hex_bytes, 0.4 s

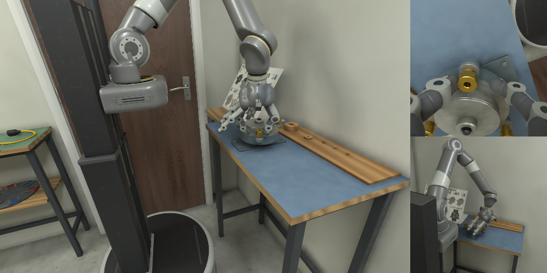R 164 283 666, 5 98 18, -98 1 22, 38, tips 0 -37 178, 30 125 157, 0 25 178, -30 125 157. Camera 372, -3 41 91, 100 7 0

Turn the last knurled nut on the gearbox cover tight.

8777257E8801800804D3E80082A7F280080080080080E803800800800
